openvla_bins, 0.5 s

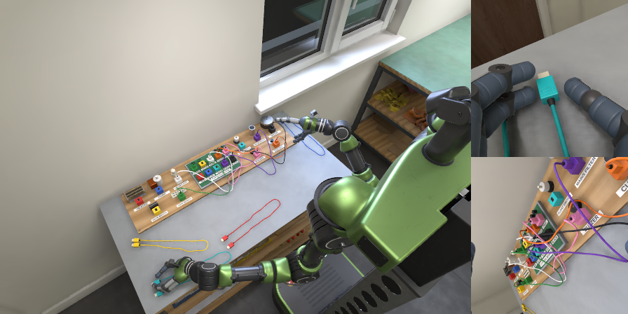R 234 -123 1309, -68 10 73, 65 54 53, 126, tips 0 -75 146, 12 74 146, -12 74 146. L -298 476 1123, -87 45 21, -12 -61 78, 24, tips 0 22 145, 12 -21 147, -12 -19 146. Base. Camera 1995, -2 -61 -79

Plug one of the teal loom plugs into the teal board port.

128 128 128 128 128 128 255 128 128 128 128 128 128 128 128 128 128 128 128 128 128 128 19 128 122 128 128 135 128 128 134 128 128 128 128
